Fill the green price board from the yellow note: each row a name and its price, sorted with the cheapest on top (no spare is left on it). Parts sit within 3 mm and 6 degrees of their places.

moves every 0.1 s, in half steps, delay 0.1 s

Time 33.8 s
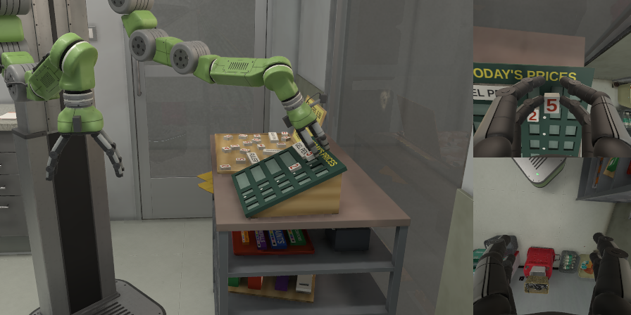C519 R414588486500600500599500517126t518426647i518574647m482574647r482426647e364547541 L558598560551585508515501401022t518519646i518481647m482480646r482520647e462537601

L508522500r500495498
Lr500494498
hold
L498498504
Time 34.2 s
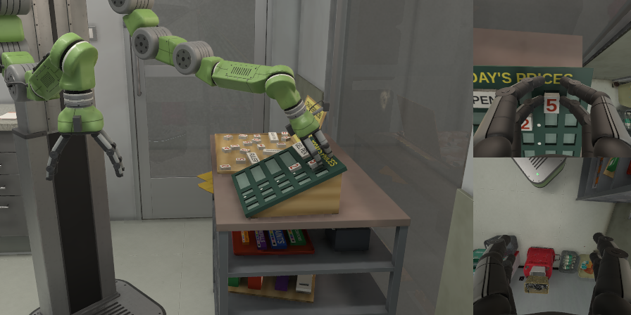C519 R414588487500600500599500517126t518426647i518574647m482574647r482426647e364547541 L560602559552585507513500401022t518519646i518481647m482480647r482520647e464537599

hold
hold
Lm500506498
L500498502
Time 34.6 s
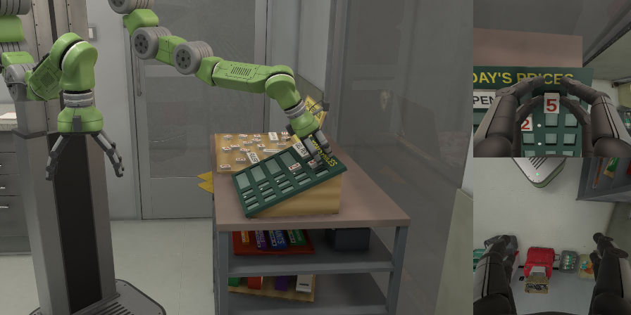C519 R414588487500600500599500517126t518426647i518574647m482574647r482426647e364547541 L560602560553585507513500401022t518519646i518481647m482480647r482520647e464537599

L502502502498500506500
L504508504498500508500
L504508504498500506500
L502508502
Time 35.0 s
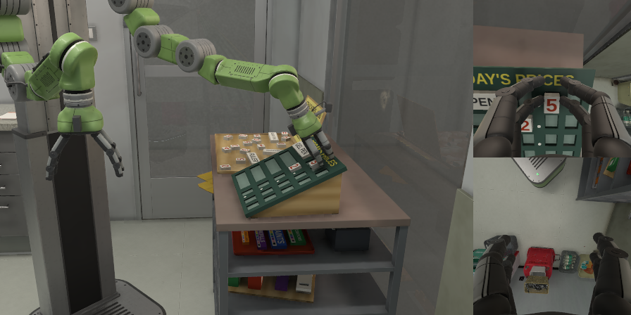C519 R414588487500600500599500517126t518426647i518574647m482574647r482426647e364547541 L561603560549587507514500401022t518519646i518481647m482480647r482520647e466535598

Lm500506499
hold
hold
hold
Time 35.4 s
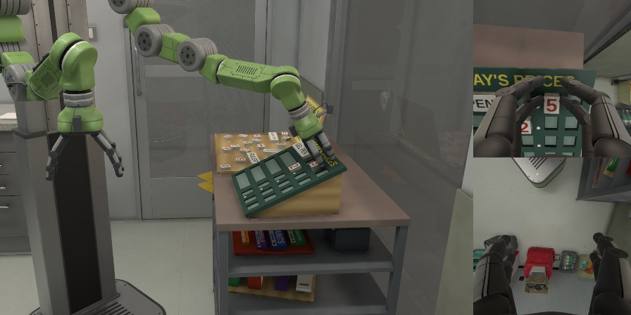C519 R414588487500600500599500517126t518426647i518574647m482574647r482426647e364547541 L562604560549587506514499401022t518519646i518481647m482480647r482520647e467535598

Lr500494498
hold
L496498502m500506498
L496496502r500493498
L496496500500500498500
L498496500502500494500m500507498
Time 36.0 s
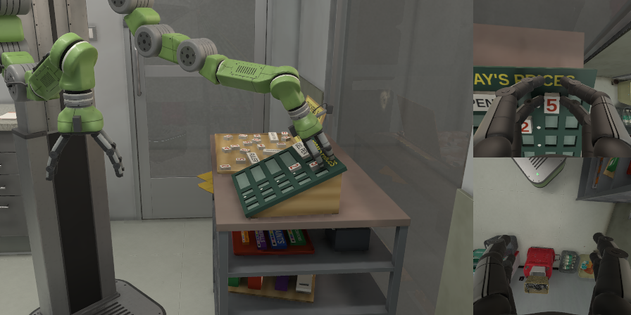C519 R414588487500600500599500517126t518426647i518574647m482574647r482426647e364547541 L561604560549587506514499401022t518519646i518481647m482480647r482520647e467535598

L498498502
L498498502
L498500502
hold
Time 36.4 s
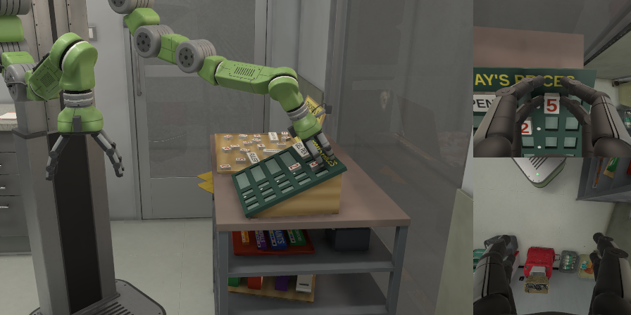C519 R414588487500600500599500517126t518426647i518574647m482574647r482426647e364547541 L562604560551586507513500401022t518519646i518481647m482481647r482520647e466536598

hold
Lt500504500i500495500m500502498r500497499
Lt500505500m500500498r500499499
Lr500500499
Lm500500499
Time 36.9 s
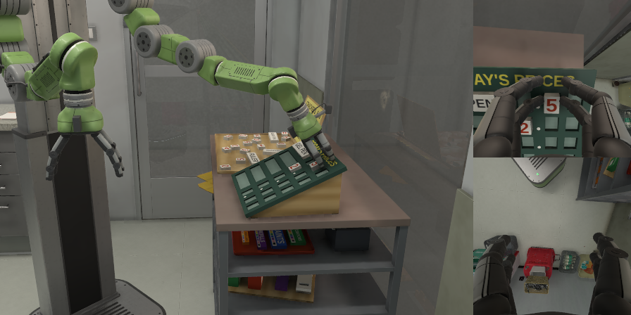C519 R414588487500600500599500517126t518426647i518574647m482574647r482426647e364547541 L562604560551586507514500401029t518522646i518478647m482480646r482520646e466536598

Lt500502500i500497500m500497500r500503500
L496494500r500504500
L494490500m500496501r500505500
L490478500r500504501
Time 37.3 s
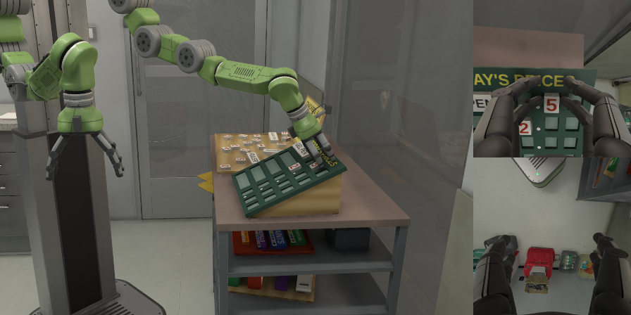C519 R414588487500600500599500517126t518426647i518574647m482574647r482426647e364547541 L561604560551586507514500401035t518525646i518475647m482477645r482522646e466536598

L484470508t500503500i500497500m500495501r500505501
L477462533500502502500
L474462563502502506500r500503500e473506541
L475470593502504510500e476504553
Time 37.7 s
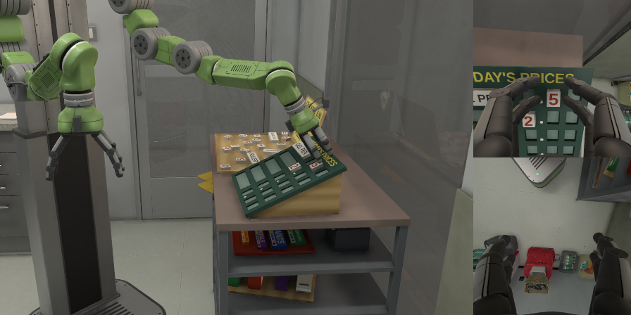C519 R414588486500600500599500517126t518426647i518574647m482574647r482426647e364547541 L559599562551586507513500401040t518528646i518472647m482473646r482527647e463537601

L477482611502506514500
L480494621502508516500
L482500621503508518500
L482506619503506518500
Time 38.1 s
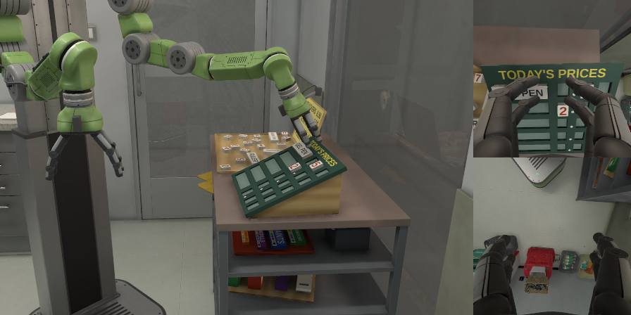C519 R414588487500600500599500517126t518426647i518574647m482574647r482426647e364547541 L554594582544590505509502400041t518528646i518471647m482472647r482529646e457539613

L482508617500506516500
L480512617500506516500
L480514617500508516500
L482518617502508516500
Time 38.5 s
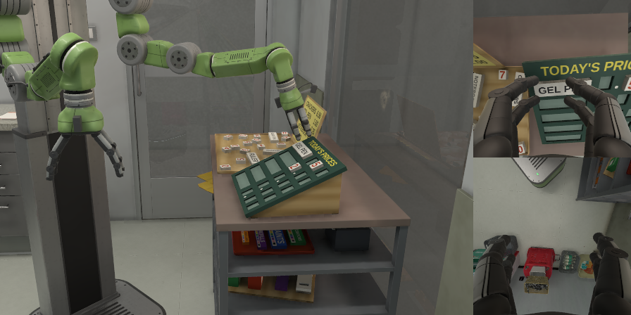C519 R414588487500600500599500517126t518426647i518574647m482574647r482426647e364547541 L550596606534594504503503400041t518528646i518471647m482472647r482529646e454540624

L482522615502508516500
L481524613500506516500
L481530613500506516500
L481532613500508516500
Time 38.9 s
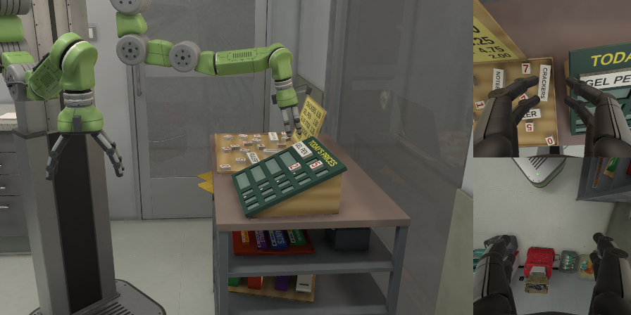C519 R414588487500600500599500517126t518426647i518574647m482574647r482426647e364547541 L547601629523597502497503400041t518528646i518471647m482472647r482529646e455539633

L481536609500508516500
L481540607500508514500
L481546605500508514500
Re502498498 L481554601500508514500e533506545
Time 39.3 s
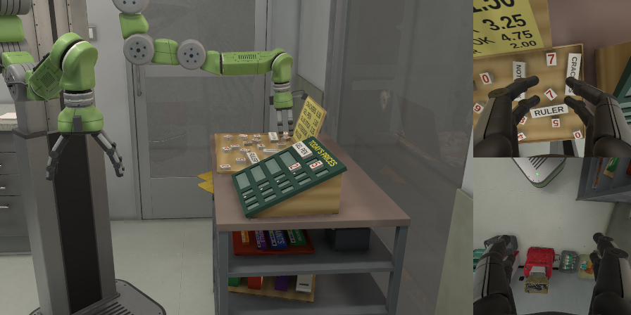C519 R414588487500600500599500517126t518426647i518574647m482574647r482426647e364547541 L543609652512599501491502400041t518528646i518471647m482472647r482529646e459539641

L483558595500508514500
L486560578500506512500
L490556558500504508500
L491552534500502504500
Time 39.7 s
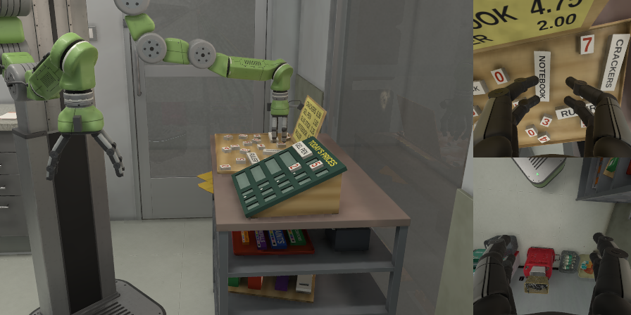C519 R414588487500600500599500517126t518426647i518574647m482574647r482426647e364547541 L540621671502600500486500401041t518528646i518471647m482472647r482529646e467539651

L494540514
L496520504
hold
hold
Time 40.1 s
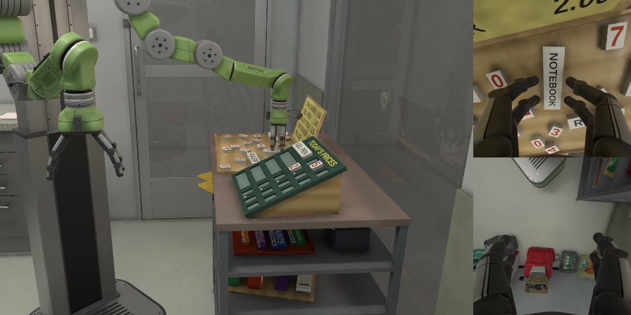C519 R414588487500600500599500517126t518426647i518574647m482574647r482426647e364547541 L539630676500600500485500401041t518528646i518471647m482472647r482529646e470540654

hold
R498502500e502498500 L498520500e506512500
L498536500t500498500i500503500m500503500r500497500
L496530498t500496500i500505500m500505500r500495500
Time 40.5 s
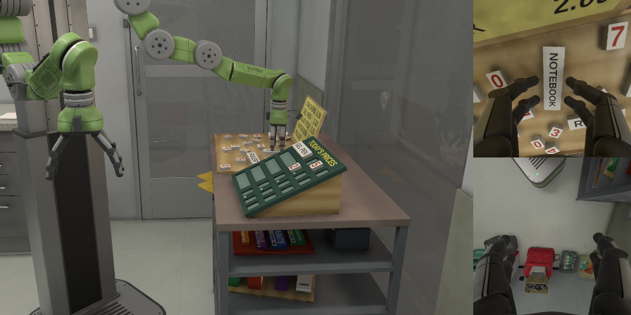C519 R414588487500600500599500516126t518426647i518574647m482574647r482426647e364547541 L539631676500600500485500401041t518528646i518471647m482472647r482529646e470541654

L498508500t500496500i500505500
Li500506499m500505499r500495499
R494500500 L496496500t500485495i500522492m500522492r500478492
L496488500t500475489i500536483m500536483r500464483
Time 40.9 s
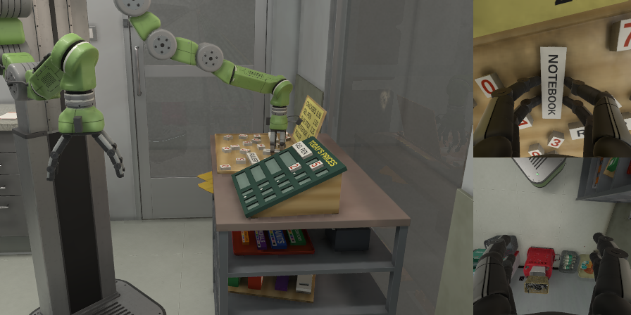C519 R414588487500600500599500517126t518426647i518574647m482574647r482426647e364547541 L539635676500600500485500401033t518525646i518476647m482476646r482525646e471542654

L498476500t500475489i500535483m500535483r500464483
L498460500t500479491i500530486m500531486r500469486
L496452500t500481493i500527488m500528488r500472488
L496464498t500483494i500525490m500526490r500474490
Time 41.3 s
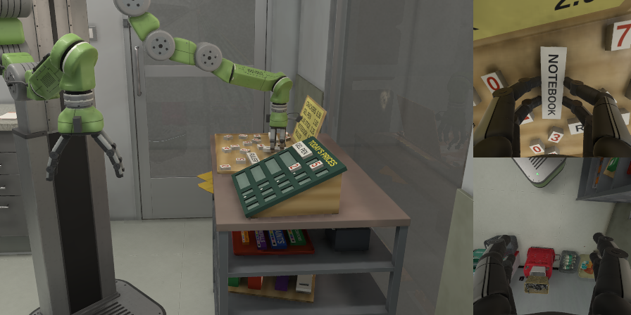C519 R414588487500600500599500517126t518426647i518574647m482574647r482426647e364547541 L539632676500600500485500401028t518523645i518478646m482478646r482523646e470542654

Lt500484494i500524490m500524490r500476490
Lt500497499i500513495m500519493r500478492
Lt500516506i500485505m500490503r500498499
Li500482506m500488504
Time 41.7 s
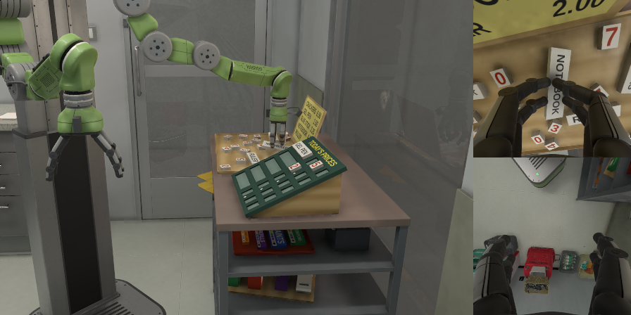C519 R414588487500600500599500517126t518426647i518574647m482574647r482426647e364547541 L539627676500600500485500401001t518507640i518491641m482486643r482526647e469541653

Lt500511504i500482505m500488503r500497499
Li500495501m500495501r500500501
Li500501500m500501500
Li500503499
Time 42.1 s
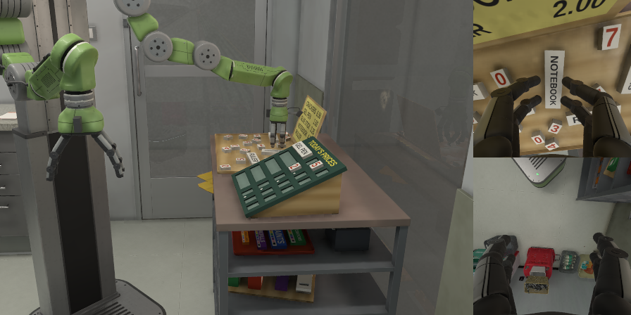C519 R414588487500600500599500517126t518426647i518574647m482574647r482426647e364547541 L539627676500600500485500401033t518523646i518474647m482474647r482523647e469541653

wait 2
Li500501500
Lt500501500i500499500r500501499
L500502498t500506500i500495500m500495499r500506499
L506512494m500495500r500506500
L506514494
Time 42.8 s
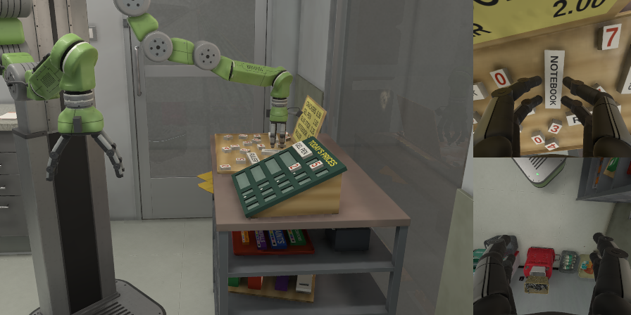C519 R414588487500600500599500517126t518426647i518574647m482574647r482426647e364547541 L539628676500600500485500401034t518525646i518475646m482476647r482524646e469541654

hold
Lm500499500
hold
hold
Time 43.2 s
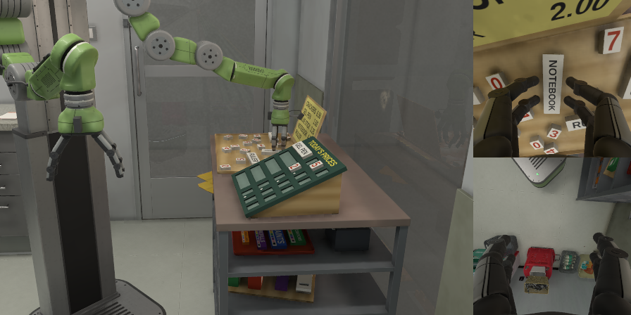C519 R414588487500600500599500517126t518426647i518574647m482574647r482426647e364547541 L540630675500600500485500401041t518529646i518471646m482472647r482529647e471541653

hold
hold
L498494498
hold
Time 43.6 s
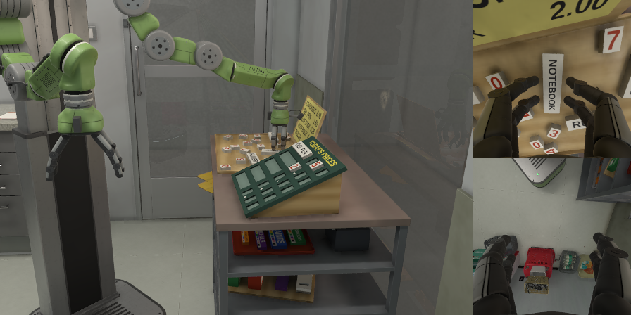C519 R414588487500600500599500517126t518426647i518574647m482574647r482426647e364547541 L540630675500600500485500401041t518529646i518471646m482471647r482529647e471541653

hold
hold
L498516500
L498534500t500498500i500503500m500503500r500497500
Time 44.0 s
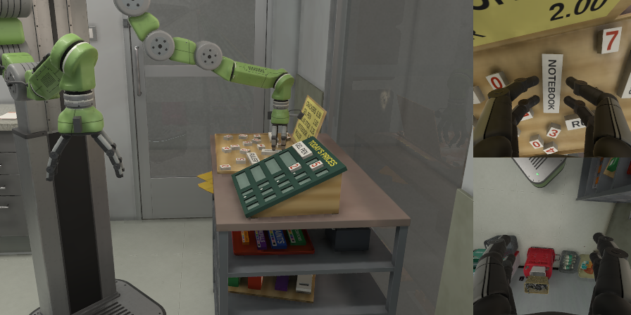C519 R414588487500600500599500517126t518426647i518574647m482574647r482426647e364547541 L540629675500600500485500401041t518529646i518471646m482471647r482529647e470541653

L496532500t500496500i500505500m500505500r500495500
L498514500500500500500t500496500m500505500r500495500
Lt500500501i500501500m500501500r500499500
Re502498498 L496494500t500493498i500511497m500512496r500488496e494518496
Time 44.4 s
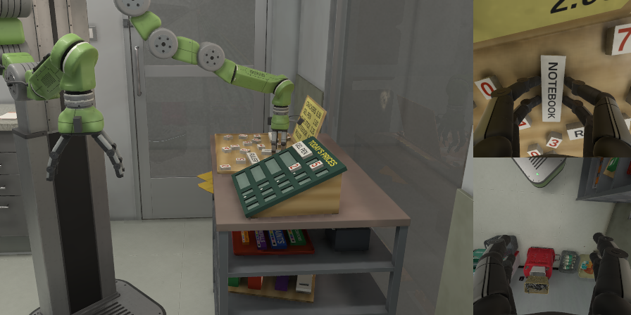C519 R414588487500600500599500517126t518426647i518574647m482574647r482426647e364547541 L541635675500600500485500401034t518525646i518475646m482475647r482525647e472542654

L496486500t500483494i500524491m500525490r500475490e490518496
L496476500t500477491i500532486m500533485r500467485
L498458500t500480492i500528487m500529487r500470487
L496454500t500482493i500526489m500527489r500472489
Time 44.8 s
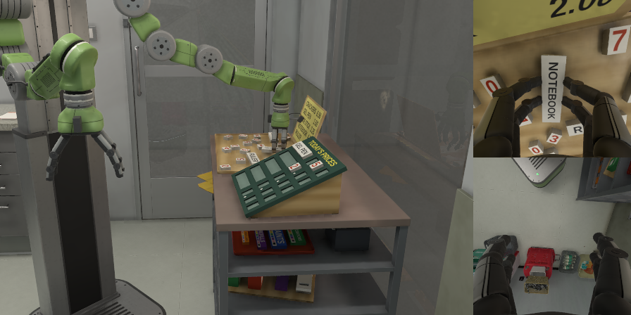C519 R414588487500600500599500517126t518426647i518574647m482574647r482426647e364547541 L540632675500600500485500401029t518523646i518478646m482478646r482523646e471544653

L498464500t500484494i500524490m500525490r500475490
Lt500485495i500523491m500524491r500476491
Li500522492m500523492
Lm500522492r500477492
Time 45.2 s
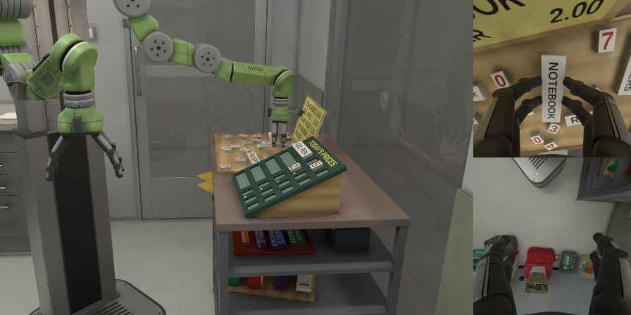C519 R414588487500600500599500517126t518426647i518574647m482574647r482426647e364547541 L540627675500600500485500401029t518523646i518478646m482478646r482523646e469543653

Lt500486495i500521492
Li500520492m500521492r500478492
L490488490500494498500t500487496i500520493r500479493
L477474473502484496500
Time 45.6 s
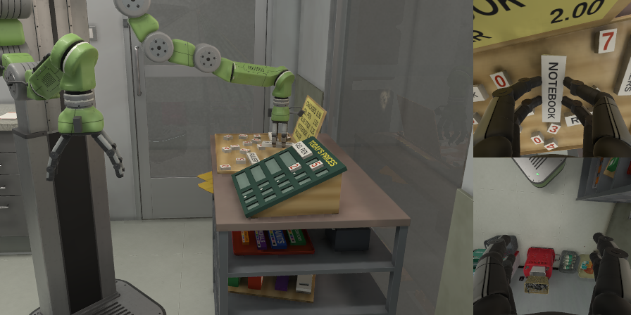C519 R414588487500600500599500517126t518426647i518574647m482574647r482426647e364547541 L540627675500600500485500401029t518523646i518478646m482478646r482523646e469543653

L464464451502470494500m500520493
L456460433500454490500
L454464421498442486500t500488496i500518494r500480493
L453468411496436484500m500519494
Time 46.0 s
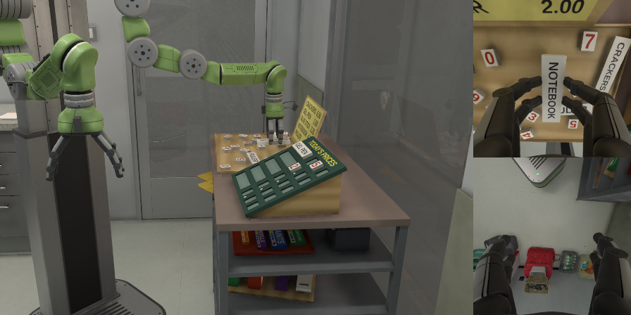C519 R414588487500600500599500517126t518426647i518574647m482574647r482426647e364547541 L534620664506600501510500400029t518523646i518478646m482478646r482523646e458548647

L455474407494434486500
L457480405492436486500
L461488403492436484500
L461492403490436484500
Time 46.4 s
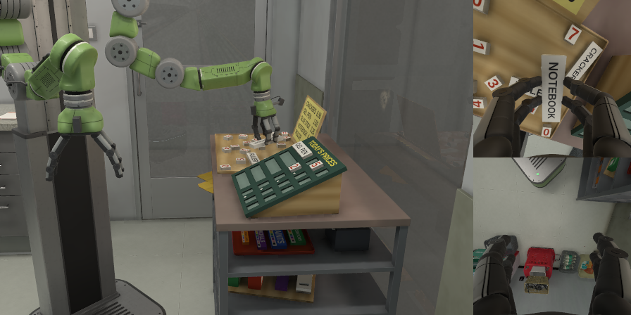C519 R414588487500600500599500517126t518426647i518574647m482574647r482426647e364547541 L525615645516599502553493415029t518523646i518478646m482477646r482523646e440554638

L463494403488436484500t500489496i500517494m500518493r500481493
L463496403483436483500
L465500401483438483500
L467504401481438483500
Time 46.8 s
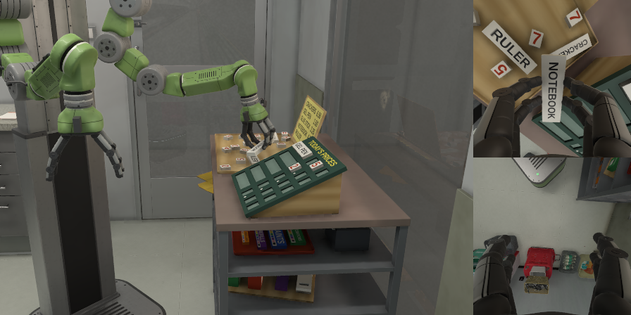C519 R414588487500600500599500517126t518426647i518574647m482574647r482426647e364547541 L519614625527596503582479448029t518524646i518478646m482478646r482523646e427560634

L469506401479438483500t500487496i500519493m500520493r500479492
L471508403477438483500
L473512407478444485500t500486495i500520492m500521492r500478492
L479518417480452487500
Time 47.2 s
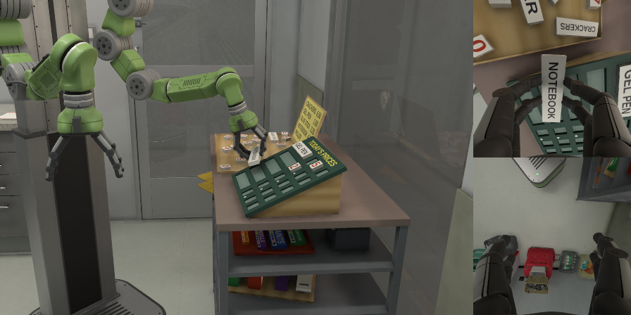C519 R414588487500600500599500517126t518426647i518574647m482574647r482426647e364547541 L513616605537593505593463490029t518523646i518478646m482478646r482523646e419564632

L488524438484464489500
L501532466490480494500
L506528490
L506512500498498500500
